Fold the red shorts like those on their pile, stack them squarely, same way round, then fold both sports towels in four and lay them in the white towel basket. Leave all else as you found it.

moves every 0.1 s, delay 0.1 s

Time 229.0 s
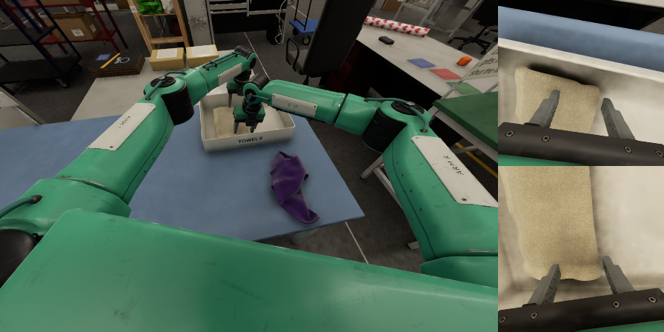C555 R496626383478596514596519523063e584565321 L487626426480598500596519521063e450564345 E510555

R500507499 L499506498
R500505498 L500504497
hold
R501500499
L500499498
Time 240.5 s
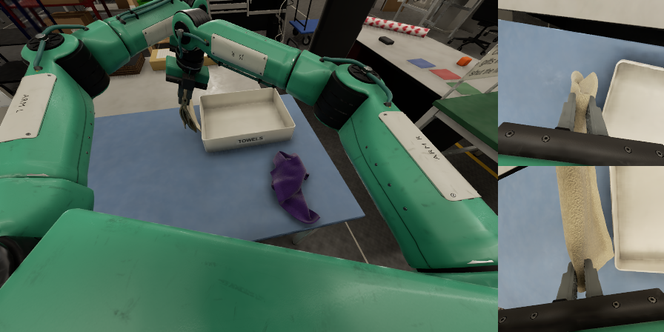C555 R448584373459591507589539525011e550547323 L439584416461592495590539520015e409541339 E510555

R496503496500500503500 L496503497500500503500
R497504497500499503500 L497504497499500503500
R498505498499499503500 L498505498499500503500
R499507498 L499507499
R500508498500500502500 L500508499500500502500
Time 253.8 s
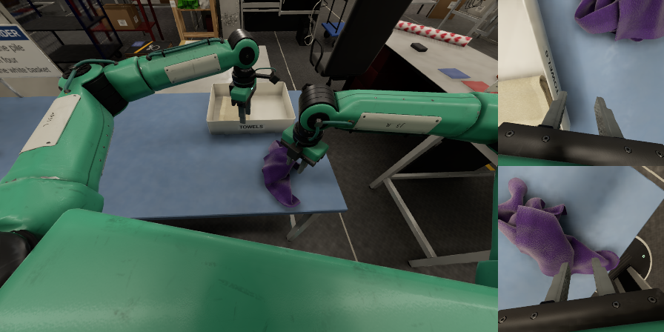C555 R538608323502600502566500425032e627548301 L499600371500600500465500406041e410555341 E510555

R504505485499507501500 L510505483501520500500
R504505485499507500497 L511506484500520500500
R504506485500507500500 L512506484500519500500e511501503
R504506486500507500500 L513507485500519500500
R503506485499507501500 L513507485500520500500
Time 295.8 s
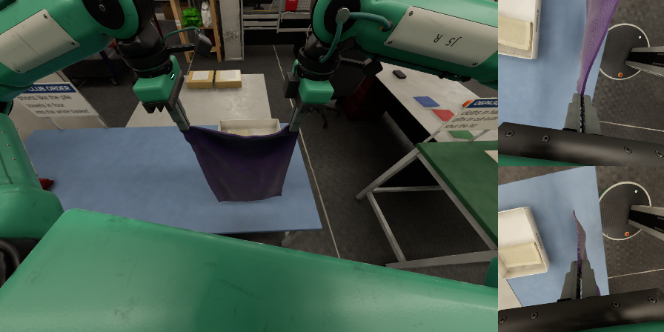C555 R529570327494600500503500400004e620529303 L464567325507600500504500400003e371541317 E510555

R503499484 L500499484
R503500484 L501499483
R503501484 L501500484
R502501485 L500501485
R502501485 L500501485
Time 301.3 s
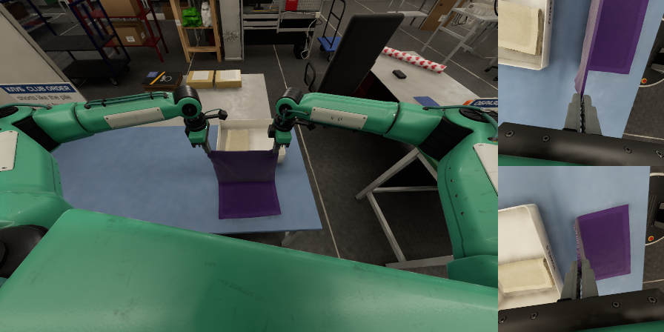C555 R529630359493600499504500400004e611562312 L462627356507600500503500400003e372566318 E510555

R501507507 L500507507
R501506506 L500506507
R500506506 L500506506
R500506506 L501506506
R500506505 L501505505
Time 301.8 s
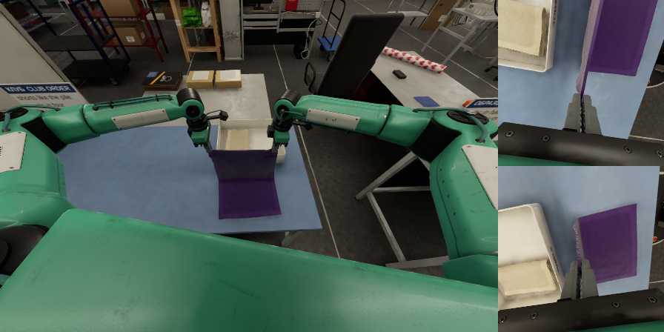C555 R529634363493600499504500400004e609564313 L462632361507600500503500400003e374568319 E510555

R501503503 L501503503
hold
hold
hold
hold
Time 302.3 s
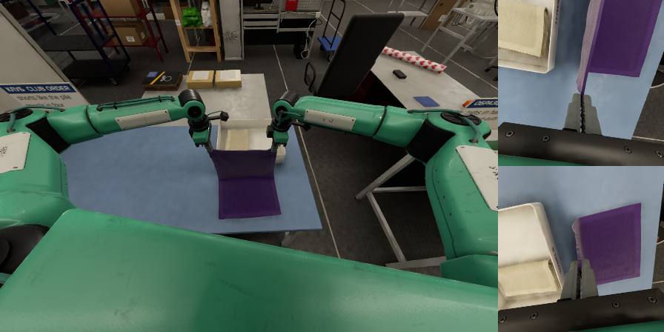C555 R529636365493600500504500400004e608565313 L462633362507600500503500400003e375569319 E510555

hold
L501498498
hold
hold
hold
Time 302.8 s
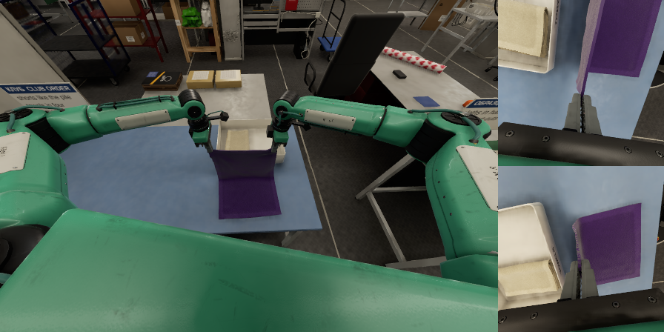C555 R529636365493600500504500400004e608565313 L462633362507600500503500400003e375569319 E510555

hold
hold
hold
hold
hold
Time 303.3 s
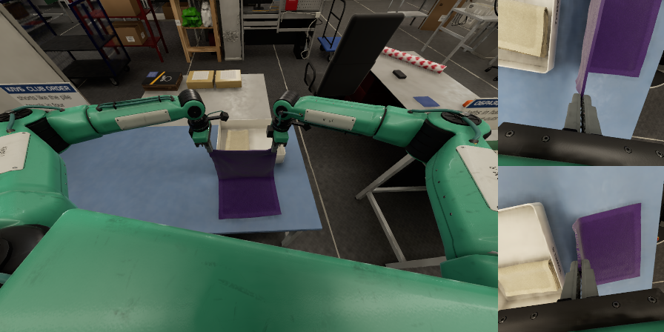C555 R529636365493600500504500400004e608565313 L462633362507600500503500400003e375569319 E510555

hold
hold
hold
hold
hold
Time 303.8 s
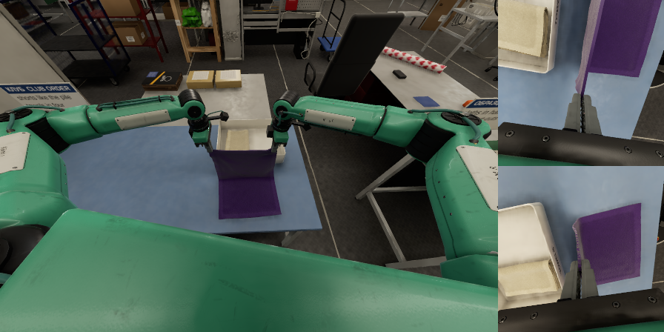C555 R529636365493600500504500400004e608565313 L462633362507600500503500400003e375569319 E510555

hold
hold
R501502503 L500502502
R501505508 L500505505500499500500
R501508510 L501506506
R501508509 L501506506
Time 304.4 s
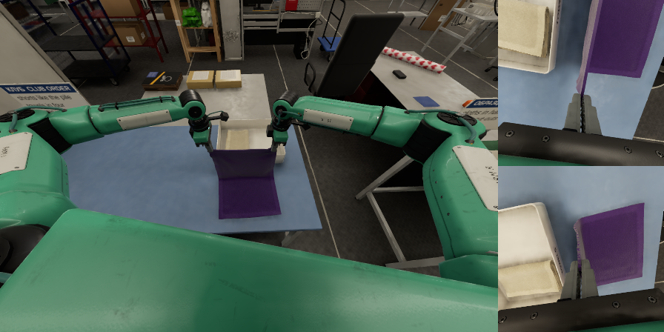C555 R529637367493600500504500400004e607566314 L462635364507600500504500400003e375569320 E510555

R501508508501499500500 L501507504
R502507507 L501507503500499500500
R502507505 L501507502
R501508504 L501507502501499500500
R501509502502499501500 L501509500502499501500
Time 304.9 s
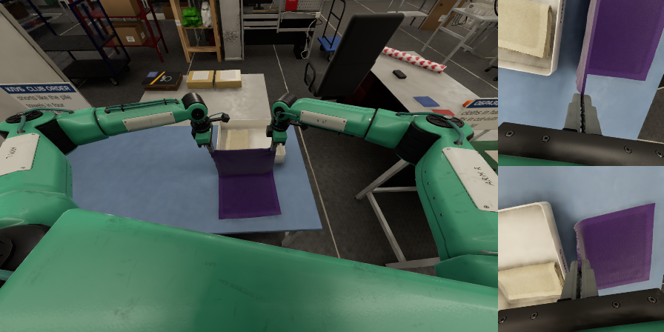C555 R529641371493600500504500400004e604568314 L462638366507600500505500400003e376571320 E510555

R501509499504499501500 L501509498503499501500e503501502
R502509493506500500500 L502509493505498500500
R502509489507500500500 L502508488507498500500
R503509486508499501500 L502510484508498501500
R503509484508499501500 L503511483508498501500
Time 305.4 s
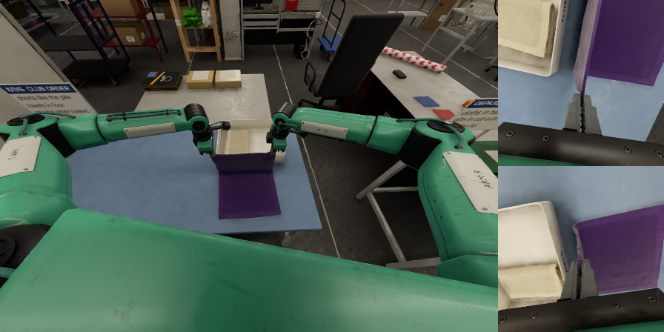C555 R529647369492599509506509401004e607571313 L462644363506599509507508401003e376573319 E510555

R504512483506500500500 L503513481507499501500
R503514482505500500500 L503514480505500500500
R503514481504500500500 L503515480504500500500
R502515479504500500500 L502516478504499501500
R503516478504501501500 L502517477504499501500
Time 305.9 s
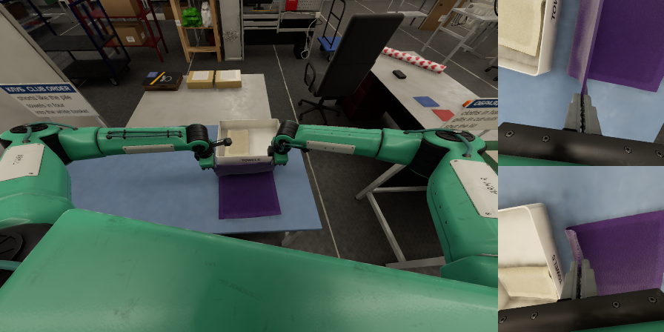C555 R531654361492598519506519402004e613574309 L463652354505598519509519402003e373577316 E510555

R503516478504501501500 L503517477505500500500
R504517477504500500500e507509493 L503518476505500500500
R503517477504500500500e507509493 L503518476504500501500
R502517477505500500500e507511492 L503518477504500501500
R503516479505501500500 L503517478504500500500
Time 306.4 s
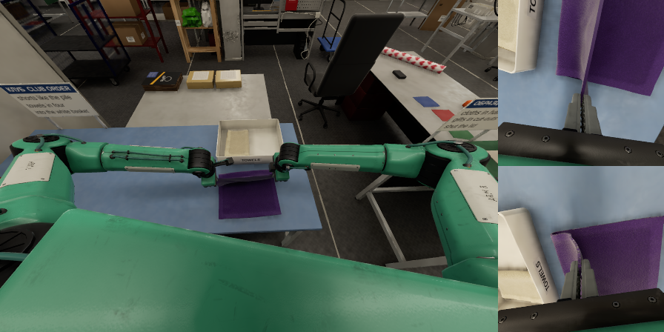C555 R532663349491596526505527404004e618579305 L465662342504596527509527404003e373583314 E510555

R504516480504501500500 L503517478504500500500
R503516480503500500500 L503516479504500501500
R502514481503500500500 L502515480504499501500e505512499
R503514482504500500500 L502515482503499500500
R503513483504500501500 L502514483503500500500
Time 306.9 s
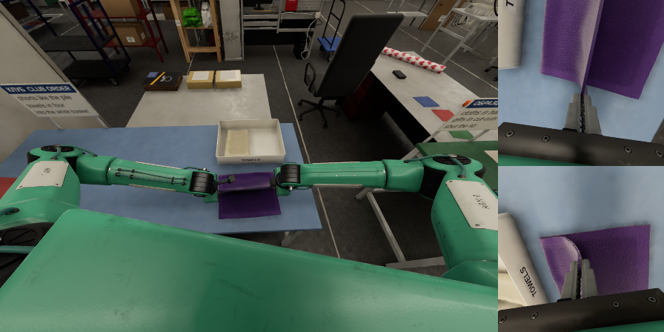C555 R533672340491594533505533406004e621586300 L466671332504594534510534406003e374590312 E510555

R502512484503501501500 L502513484503500501500
R502511485502501500500 L502512484503500501500
R502511487502500500500 L502511486
R502510488502500500500 L501510487502500500500
R502509489503500500500 L501509489502500500500
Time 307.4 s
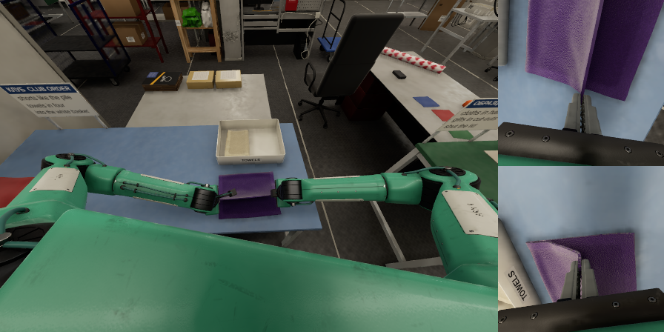C555 R534678332490592537504538408004e623592296 L467678325503592538510538408003e376597310 E510555

R502508489 L501508489502500500500
R501507490502500500500 L502507490502500500500
R501506491 L501507491502500500500
R501506492502500500500 L501507492
R501506493 L501506492501500501500
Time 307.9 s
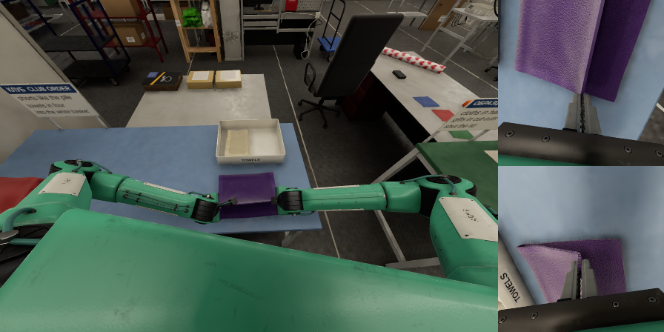C555 R534683328490591540504541409004e623597293 L467682320503591541510541409003e378601308 E510555

R501505493 L501505492502500501500
R501503495501500500500 L501503495
hold
hold
hold
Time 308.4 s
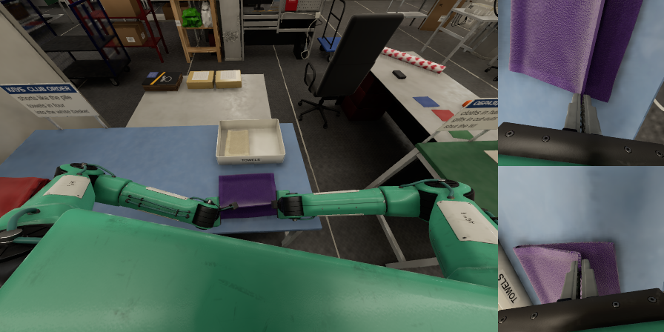C555 R534685326490590542504542410004e624599291 L468684318503590543509543410003e379604307 E510555

hold
hold
L499500499
hold
hold
L500499499
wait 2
R501501497 L501501497
R502503495 L502502495
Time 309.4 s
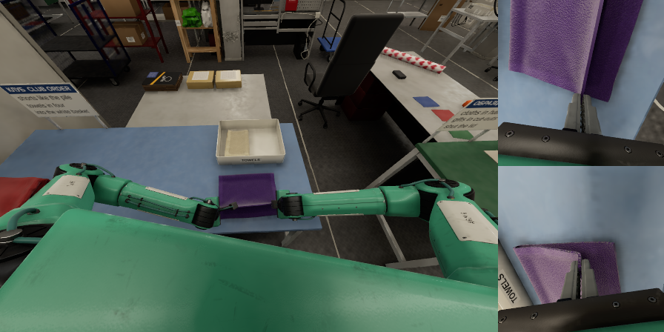C555 R534685326490590542504543410004e624599291 L467685318503590543509542410003e379604307 E510555

R503504493e501500499 L503504493
R504505492 L503505492500499500500
R504506491 L504507491
R505508490 L504508491500500499500e506506501
R505507490 L504507490
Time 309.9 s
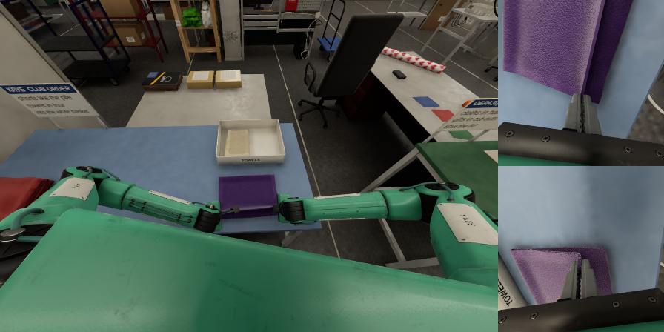C555 R536688322490590542504543410004e625600289 L469688314502590543510542410003e380607306 E510555

R504507490 L504506491
R503504493500501500500 L503505493
R502503495 L502504495
R501501497
hold
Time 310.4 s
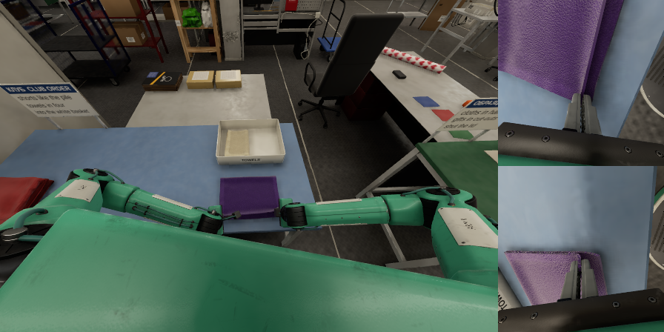C555 R537690319490590542503542409004e626602287 L470691311503590543510542410003e382609306 E510555

L500499499
hold
R500499499500500500510 L500499499500500500511
R500499499498499500500 L500498499498500500500
R500497500496499500515 L501497500496500500519
R500497500495499499500 L501497500495500500500
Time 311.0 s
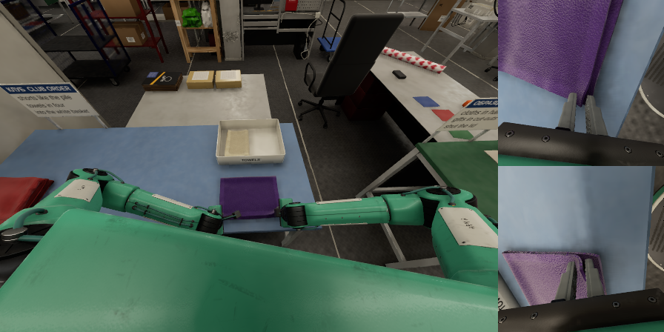C555 R537690319490591540504541409023e626602287 L470690311503591541510540409024e382609306 E510555

R500497500495499499514 L500497500495500500514
R500497499495500500500 L500497498495500499500
R500497498495500500503 L500497497495501499503
R500497496495499499500 L500497496495501500500
R500498494495499499500 L500497495496500500500
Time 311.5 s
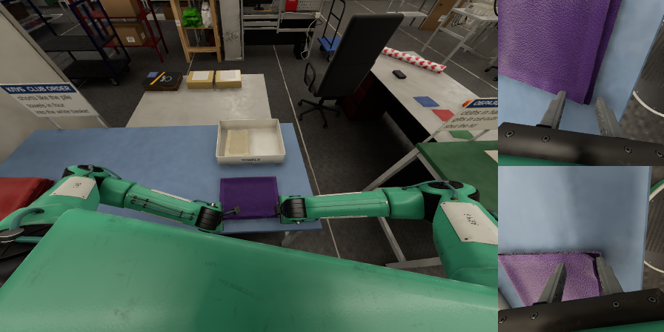C555 R538689319491595531505532405045e625598290 L470689311504595532510532406045e381607307 E510555

R501498489495500500500 L501497491496500500500
R502498485495500500500e502495501 L500497487495500500500
R502498483496500500500 L500497485495500499500
R502498484496499500500 L499497486496500499500
R502497486496499499500 L499496489496501500500
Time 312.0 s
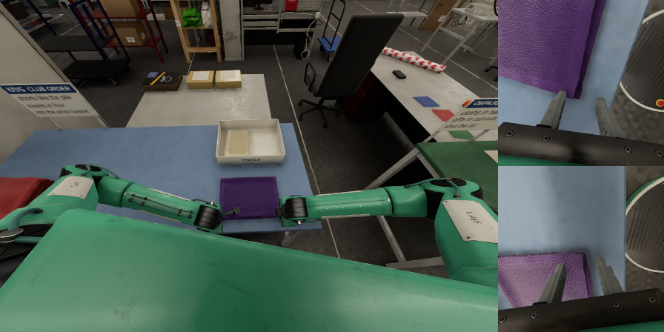C555 R538689312491597523506524403045e626596290 L470688305505597524510524403045e380606307 E510555

R502495490495500499500 L498494493496501500500
R503492493495500499500 L498492496495500499500
R504489494495500500500 L497489496495500499500
R503486495495500500500 L497487497495500500500
R503484496496500500500 L498486497495501500500e497488506
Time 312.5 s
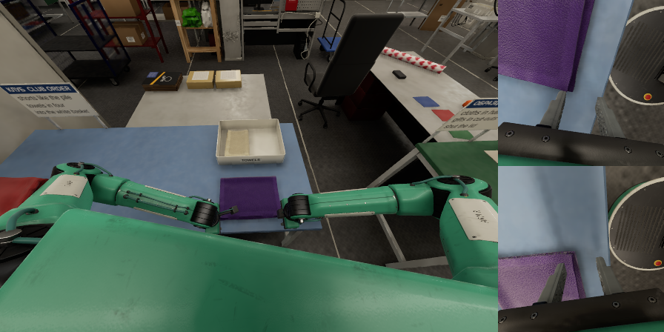C555 R540685308492599514507515401045e627594290 L469684302506599516509515402045e378603307 E510555

R503483498496499500500 L498485498496501500500
R504484499495499499500 L497485498496500500500
R504483502496500499500 L496485500496500500500
R505483503496500500500e503483505 L495484504496500499500
R506483506496500500500e505482504 L493482507496500499500
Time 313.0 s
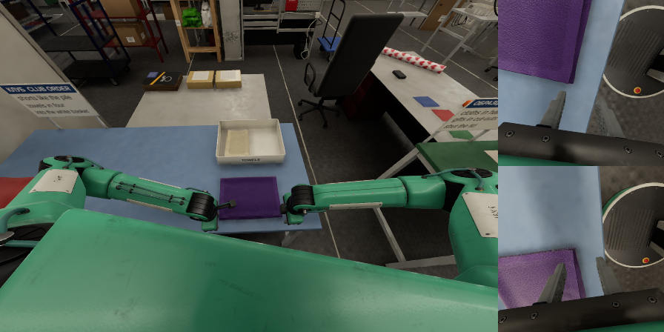C555 R541676308493599507507507401045e630588292 L467677303506599508508508401045e375597308 E510555

R507483509496499500500 L493482508496500500500
R508482511496500499500 L492482510496500500500
R508482511496500499500 L492483510496501500500
R505488507 L494488507
L498494502499500500500
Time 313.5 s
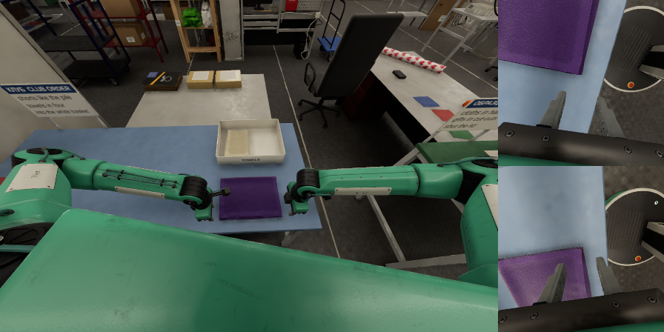C555 R545668314493600500508500400045e632579293 L463668308507600501508500400045e370589308 E510555

L500499499
R500499499
hold
hold
R498500498500497500503 L501500504500497500504
R497501498500495499506 L503500510500495501507
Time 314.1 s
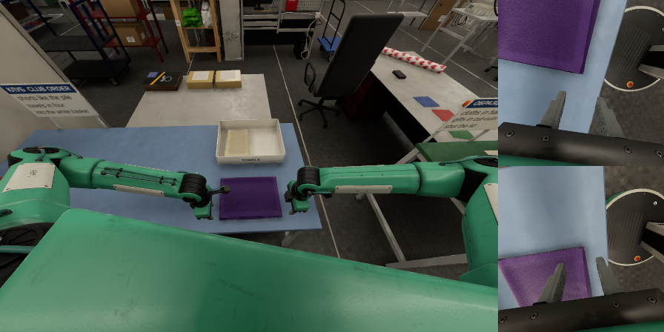C555 R545667314493600499508500400045e632578293 L463667308507600500508500400046e369587308 E510555

R495501497500493499500 L503501513500494501500
R495501497501493499503 L504501514500493501503
R494501497501492499500 L504501515500492501500
R493501497501491499504 L505500516500491501503
R492501497500490499500 L506501517500490502500
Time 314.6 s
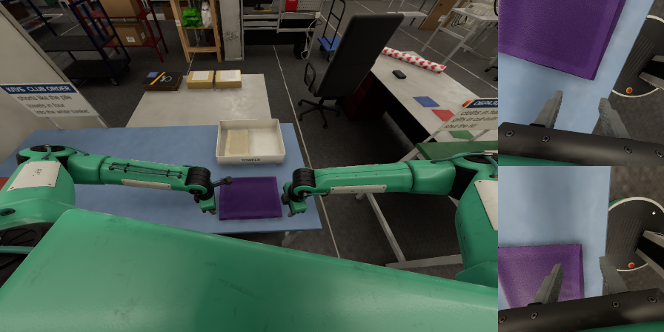C555 R542668313495600499521500402058e629579296 L465668316505600501521500402058e372588310 E510555

R491502497500489498500 L507502519500489502503
R490502497501488498500 L508502522500488502500e514502512
R489502496501487498506 L510502523499487502503
R487502495501486498500 L513502524499485502500
R486503496501484498503 L514503524499484502503
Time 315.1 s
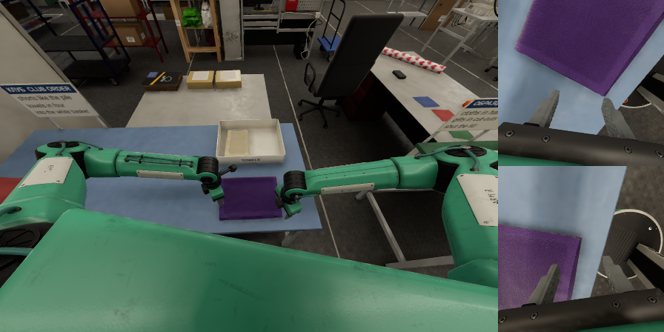C555 R537670312499600500542500409064e623579301 L469670327501600500542499409064e378590315 E510555

R483503497502483498500e478498516 L516503526500483501500
R481503497502482498503 L519503527500483501503
R479503498502482498500 L521503528499482501500
R479504499502481499503 L523503528499481501504
R479504500502481499500 L524504527499481501500e529507514
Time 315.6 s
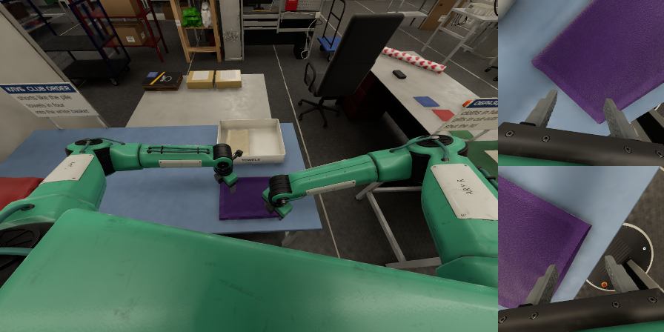C555 R527671311503600503568500427073e611578309 L479671342499600498568499427074e389595322 E510555

R479504500502481499503 L525504525499481501503
R479505501502482498500 L524504523500481501500
R481506501502482498503 L521505519500482501503
R483506502502482499500 L519506515500483500500
R485506502503483500500 L518507512500483500500
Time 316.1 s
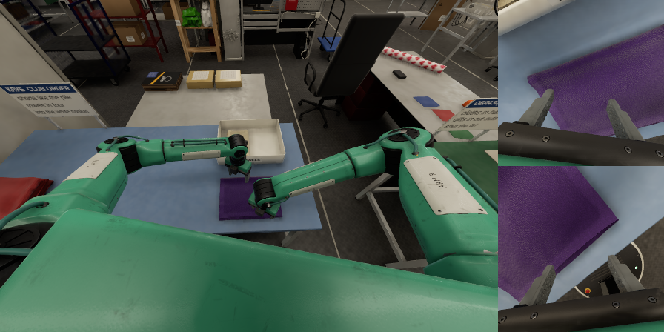C555 R517674311504600507587500451079e597579315 L490674353498600496587500451080e404599327 E510555

R488507502503484500500 L516508510500483500500
R489508502502484500500 L515508509500484500500
R489509503502486500500 L512508507500486500500
R490509503502487499500 L512508506500488500500
R492508502502489500500 L510508505500489500500
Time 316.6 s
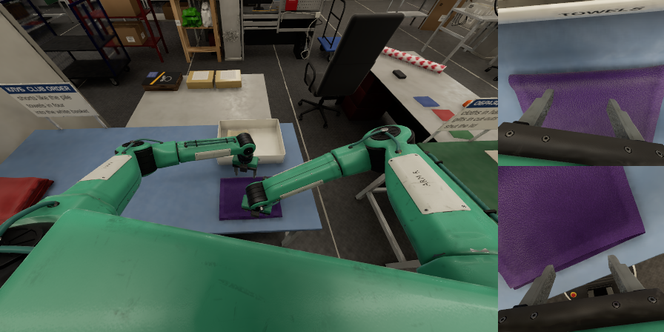C555 R510679314502599512598501481079e589579317 L498679359499600494598500481080e413604328 E510555

R493507502502490500500 L509508504500490500500
R495507502502491500500 L507507503500491500500
R494507502501491500500 L507506502500491500500e510502501
R495506502501492500500 L506505502500492500500
R496505502501494500500 L505505502500493500500
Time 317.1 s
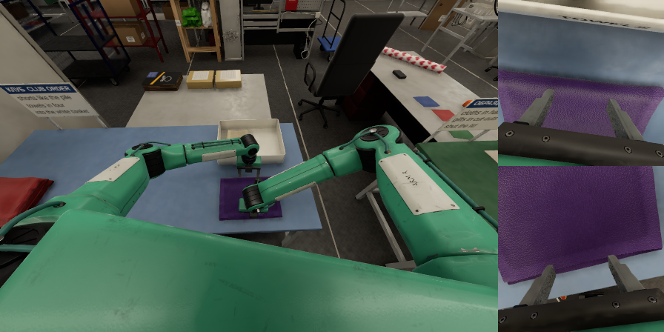C555 R506684315500599514600500499079e584580318 L503683361500600494600500499080e419607328 E510555

R498503500501496500500
hold
R500499499
hold
hold
R501501499 L500501499
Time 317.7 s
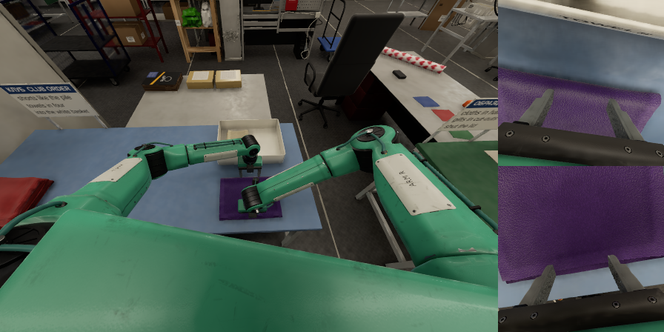C555 R505685316499599515600500504079e582581319 L504685362500600493600500503080e420608328 E510555

R501503499 L500503499500499500500
R501505498 L500505498
R501506498500499500500 L499506498
R501508498 L499508498
R500509499 L499509498500499500500
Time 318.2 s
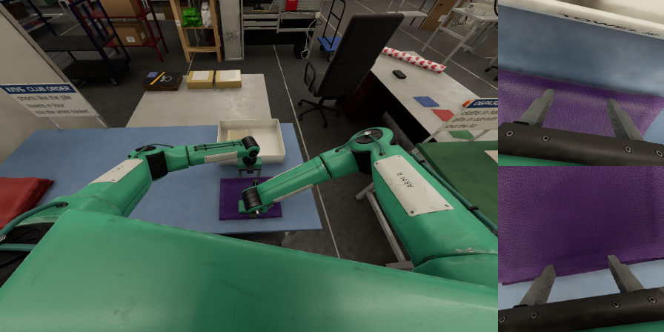C555 R505687316499599515600500504079e582582318 L503687362500600493600500504080e420609327 E510555

R500508499 L499508498
R501506499 L499507498
R501505498 L499505498
R501504498500499500500 L499504498
hold
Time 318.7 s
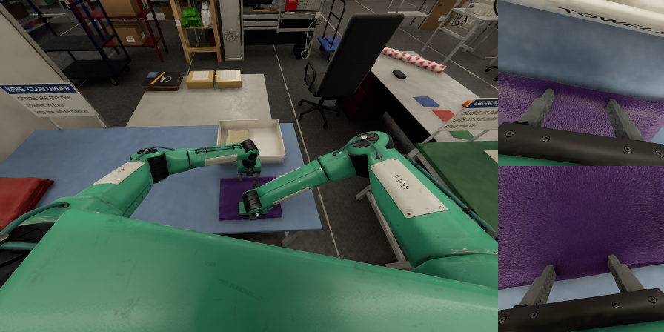C555 R506691315499599515600500505079e582585317 L503691361500600493600500505080e421611326 E510555

hold
hold
R500500499 L500500499
R500501500 L501501499
R500502500 L501502499
R501503499 L500503499
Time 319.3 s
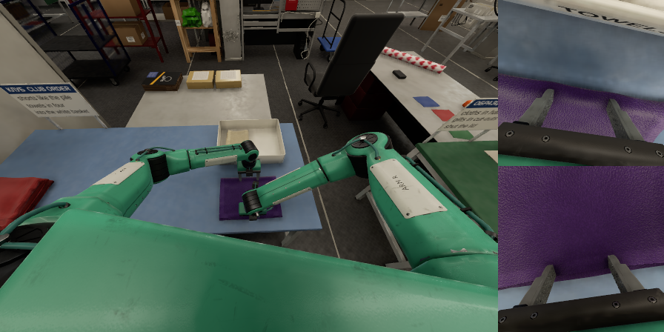C555 R506692315499599515600500505079e581585317 L503692361500600493600500505080e421611326 E510555

R501503499 L500503498
R501502500 L500503498
R500502500 L500503499
hold
R501502500
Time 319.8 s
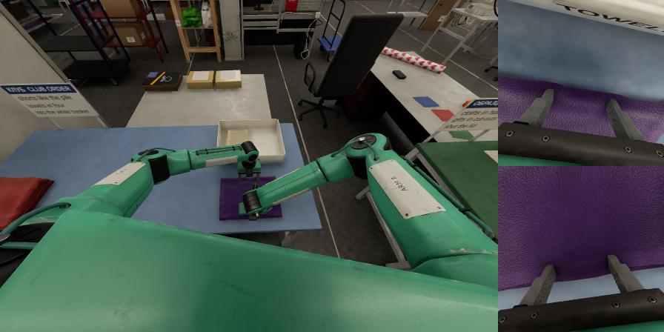C555 R506693316499599515600500505079e581586318 L503694362500600493600500505080e421612326 E510555

L500503499
hold
L500502498
hold
hold
R501502500
hold
hold
R501502500501500500494 L500502499500499500494
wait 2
L500503498
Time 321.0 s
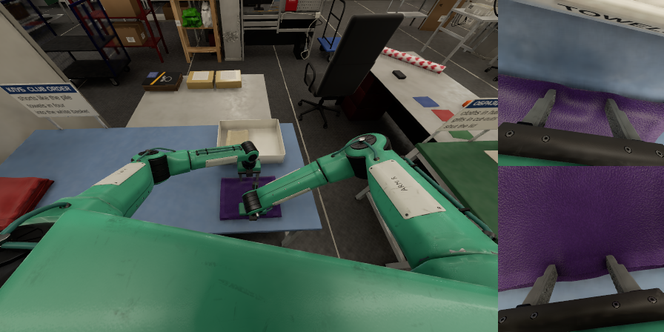C555 R506693316499599516600500506073e581586318 L503694362500600493600500506074e421612326 E510555

R500502500500500500494 L500503498500500500493
hold
L500502499
hold
R501502499500501500494 L500502499500500500494
hold
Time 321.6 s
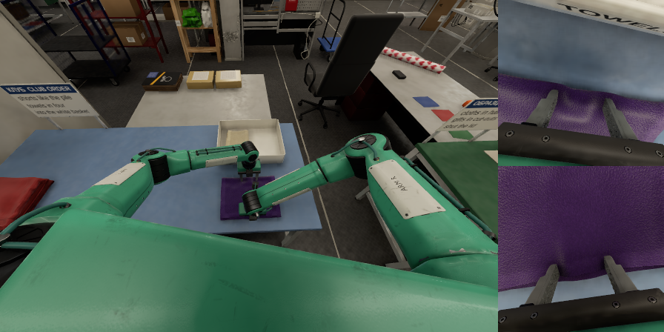C555 R506693316499599516600500506068e581586318 L503694362500600493600500506067e421612326 E510555

R501503499500500500500
hold
R501502500500500500494 L500503498500500500494
hold
L500502499
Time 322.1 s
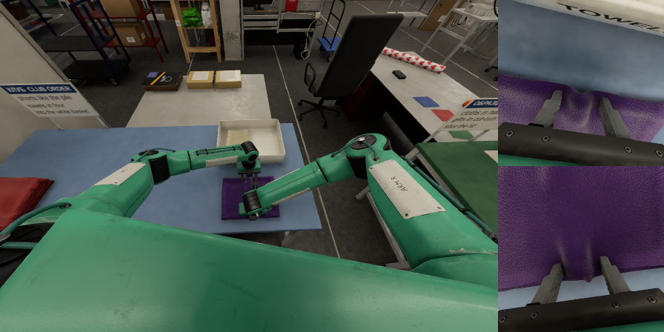C555 R506693316499599516600500505057e581586318 L503694362500600493600500506056e421612326 E510555

hold
R501502500500500500494 L500502498500501500494
hold
L500503499
hold
R501503499500500500494 L500502499500500500494
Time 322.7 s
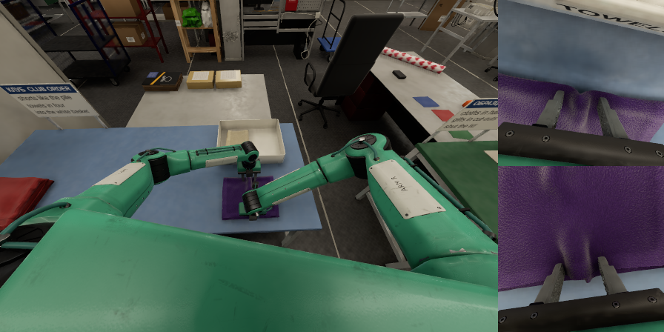C555 R506693316499599515600500505051e581586318 L503694362500600493600500505051e421612326 E510555

hold
R501502499
hold
R501502499500500500493 L500503498500500500494
hold
L500502499
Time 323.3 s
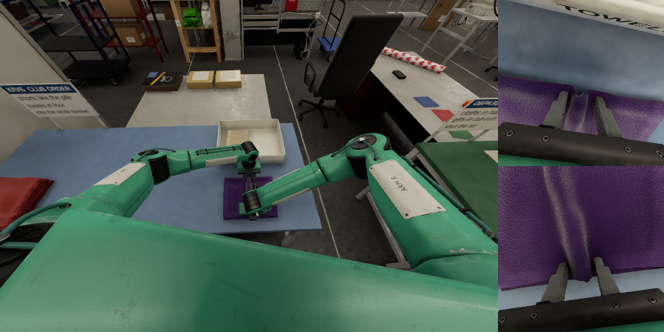C555 R506693316499599515600500505039e581586318 L503694362500600493600500505040e421612326 E510555

hold
R501503499500500500494 L500502499500500500493
hold
L500503498
R501502499
R501502499500501500494 L500502499500500500494
hold
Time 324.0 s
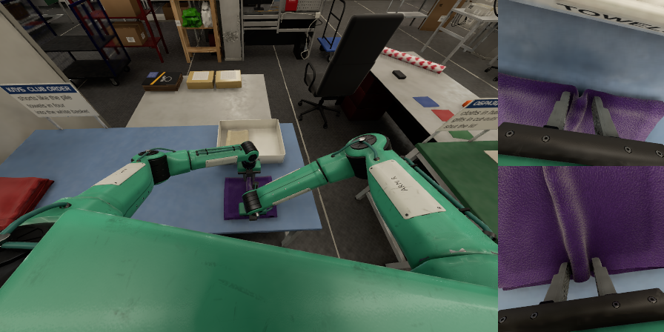C555 R506693316499599515600500506033e581586318 L503694362501600493600500505033e421612326 E510555

R501503500500500500500
hold
R500502499500500500494 L500503499500500500494
hold
L500502499
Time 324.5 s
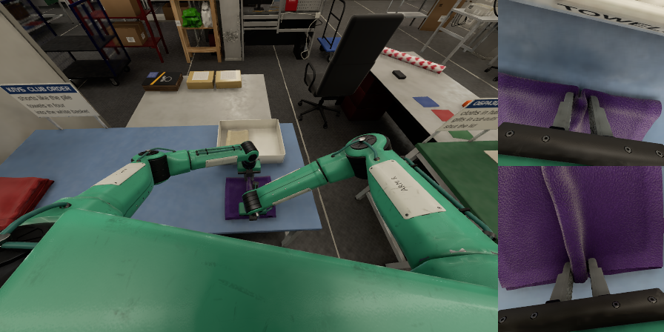C555 R506693316499599516600500505023e581586318 L503694362501600493600500505023e421612326 E510555

hold
R501503500500500500493 L500502499500500500493
hold
R501502499
hold
R501503500500500500493 L500503498500500500492
hold
